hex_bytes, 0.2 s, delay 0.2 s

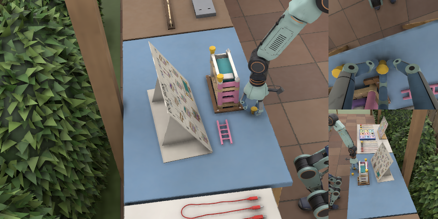R 259 1139 1084, 0 100 0, -69 0 -72, 21, tips 0 -20 146, 15 8 146, -17 10 146. Base. Camera 1164, -7 71 70, 100 10 0

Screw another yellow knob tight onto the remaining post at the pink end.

7FF8007A7800800800F60800800800800800800800800800800800800
